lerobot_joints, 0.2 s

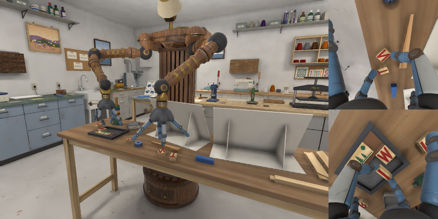R joints 47 89 -126 108 76 -57 -114, 592 -260 879, 0 -1 -100, -100 1 0, 47, tips 0 -32 179, 135 0 166, 0 34 179, -136 0 166. L joints 38 90 -126 84 95 -54 83, 730 287 889, 0 -1 -100, -78 -63 0, 63, tips 0 41 179, 146 0 157, 0 -41 179, -146 0 157. Torso joints 455. Base. Camera 1492 707 1236, -86 -46 -20, -47 88 0
{"right_j1.pos": 47.4, "right_j2.pos": 89.2, "right_j3.pos": -126.1, "right_j4.pos": 108.1, "right_j5.pos": 75.6, "right_j6.pos": -56.5, "right_j7.pos": -113.9, "right_grip.pos": 24, "right_thumb_x.pos": 0.0, "right_thumb_y.pos": -32.4, "right_thumb_z.pos": 179.0, "right_index_x.pos": 135.0, "right_index_y.pos": -0.3, "right_index_z.pos": 166.0, "right_middle_x.pos": 0.3, "right_middle_y.pos": 33.7, "right_middle_z.pos": 178.9, "right_ring_x.pos": -135.5, "right_ring_y.pos": 0.0, "right_ring_z.pos": 166.1, "left_j1.pos": 38.5, "left_j2.pos": 90.5, "left_j3.pos": -125.7, "left_j4.pos": 84.1, "left_j5.pos": 94.6, "left_j6.pos": -54.0, "left_j7.pos": 83.0, "left_grip.pos": 32, "left_thumb_x.pos": 0.0, "left_thumb_y.pos": 41.2, "left_thumb_z.pos": 179.1, "left_index_x.pos": 146.1, "left_index_y.pos": 0.0, "left_index_z.pos": 157.3, "left_middle_x.pos": -0.1, "left_middle_y.pos": -41.3, "left_middle_z.pos": 179.0, "left_ring_x.pos": -146.0, "left_ring_y.pos": 0.0, "left_ring_z.pos": 157.3, "t1.pos": 454.9, "forward.pos": 0.0, "left.pos": 0.0, "turn_left.pos": 0.0}

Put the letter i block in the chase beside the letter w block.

{"right_j1.pos": 47.1, "right_j2.pos": 88.8, "right_j3.pos": -126.4, "right_j4.pos": 108.3, "right_j5.pos": 74.5, "right_j6.pos": -56.2, "right_j7.pos": -113.7, "right_grip.pos": 16, "right_thumb_x.pos": 0.0, "right_thumb_y.pos": -29.6, "right_thumb_z.pos": 178.0, "right_index_x.pos": 135.0, "right_index_y.pos": -0.3, "right_index_z.pos": 166.0, "right_middle_x.pos": 0.3, "right_middle_y.pos": 29.2, "right_middle_z.pos": 177.2, "right_ring_x.pos": -136.1, "right_ring_y.pos": 0.0, "right_ring_z.pos": 165.5, "left_j1.pos": 38.5, "left_j2.pos": 90.5, "left_j3.pos": -125.7, "left_j4.pos": 84.1, "left_j5.pos": 94.7, "left_j6.pos": -54.0, "left_j7.pos": 82.9, "left_grip.pos": 32, "left_thumb_x.pos": 0.0, "left_thumb_y.pos": 41.2, "left_thumb_z.pos": 179.1, "left_index_x.pos": 145.8, "left_index_y.pos": 0.0, "left_index_z.pos": 157.5, "left_middle_x.pos": -0.1, "left_middle_y.pos": -41.4, "left_middle_z.pos": 179.0, "left_ring_x.pos": -147.0, "left_ring_y.pos": 0.0, "left_ring_z.pos": 156.8, "t1.pos": 454.9, "forward.pos": 0.0, "left.pos": 0.0, "turn_left.pos": 0.0}
